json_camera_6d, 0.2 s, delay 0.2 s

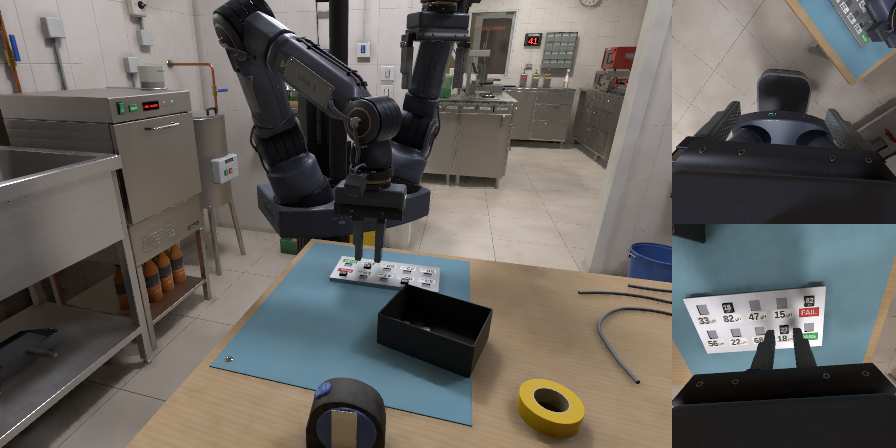R 56 50 695, 0 93 36, -97 -10 24, 22. L 190 -278 794, 0 93 37, -92 14 -37, 110. Camera 334, 0 -93 -36
{"right": {"position": [0.056, 0.050, 0.695], "rotation": [-0.260, 0.349, -0.900, -0.966, -0.095, 0.242], "gripper": 0.022}, "left": {"position": [0.190, -0.278, 0.794], "rotation": [0.393, 0.338, -0.855, -0.920, 0.143, -0.366], "gripper": 0.110}}

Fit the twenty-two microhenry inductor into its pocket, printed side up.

{"right": {"position": [0.055, 0.059, 0.697], "rotation": [-0.259, 0.349, -0.900, -0.966, -0.095, 0.241], "gripper": 0.022}, "left": {"position": [0.190, -0.278, 0.794], "rotation": [0.393, 0.337, -0.856, -0.920, 0.143, -0.366], "gripper": 0.110}}
